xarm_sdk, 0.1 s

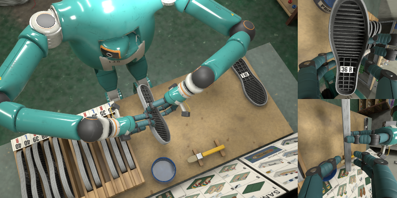R 476 -33 231, 1 71 -70, 2 70 71, 30, tips 0 -24 146, 12 23 146, -12 23 147. L 430 17 197, -3 -71 -71, -1 -71 71, 60, tips 0 41 145, 12 -38 146, -12 -35 146. Base. Camera 727 -110 1118, -35 13 -93, 38 92 -2
right.set_servo_cartesian([475.7, -33.0, 231.2, 134.8, -0.2, 178.9])
right.set_gripper_position(203)
right.move_thumb(0.0, -24.3, 145.7)
right.move_index(11.5, 23.1, 146.4)
right.move_middle(-11.5, 22.9, 146.6)
left.set_servo_cartesian([430.5, 16.9, 197.0, 135.0, 1.0, -1.4])
left.set_gripper_position(407)
left.move_thumb(0.0, 40.8, 144.7)
left.move_index(11.5, -38.2, 146.5)
left.move_middle(-11.5, -35.4, 146.3)
base.move(0.0, 0.0, 0.0)

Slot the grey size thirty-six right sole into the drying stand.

right.set_servo_cartesian([475.3, -21.7, 219.8, 134.7, -0.2, 178.8])
right.move_thumb(0.0, -24.4, 145.7)
right.move_index(11.5, 23.2, 146.3)
right.move_middle(-11.5, 23.5, 146.5)
left.set_servo_cartesian([430.3, 17.2, 197.4, 135.0, 1.0, -1.4])
left.set_gripper_position(308)
left.move_thumb(0.0, 16.0, 139.4)
left.move_index(11.5, -18.0, 142.5)
left.move_middle(-11.5, -16.5, 142.3)
